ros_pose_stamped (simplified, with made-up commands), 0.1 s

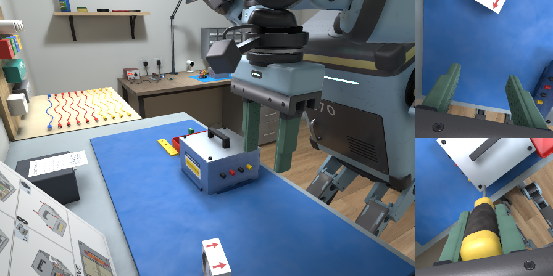R 426 14 268, 2 0 -100, -41 -91 -1, 29. L 561 224 202, 0 -1 -100, 1 -100 1, 55. Base. Camera 779 472 365, -42 -81 -40, -88 47 -1
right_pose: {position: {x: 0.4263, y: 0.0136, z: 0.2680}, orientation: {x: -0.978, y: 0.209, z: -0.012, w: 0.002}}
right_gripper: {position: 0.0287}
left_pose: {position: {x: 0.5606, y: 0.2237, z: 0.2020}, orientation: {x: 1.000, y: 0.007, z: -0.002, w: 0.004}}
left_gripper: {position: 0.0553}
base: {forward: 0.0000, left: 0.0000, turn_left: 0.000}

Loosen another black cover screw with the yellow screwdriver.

right_pose: {position: {x: 0.4266, y: 0.0241, z: 0.2640}, orientation: {x: -0.909, y: 0.416, z: -0.012, w: -0.001}}
right_gripper: {position: 0.0000}
left_pose: {position: {x: 0.5603, y: 0.2239, z: 0.2021}, orientation: {x: 1.000, y: 0.007, z: -0.002, w: 0.004}}
base: {forward: 0.0001, left: -0.0001, turn_left: 0.000}
